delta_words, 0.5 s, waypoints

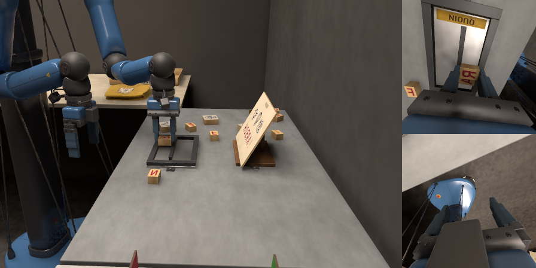R -327 376 893, 0 100 0, -22 0 -98, 94. L -111 391 1008, 0 100 0, -100 0 4, 41. Base. Camera 439, 0 35 94, 100 -1 0

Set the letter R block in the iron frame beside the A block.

R right 0 L down 15 close 11 B500500500
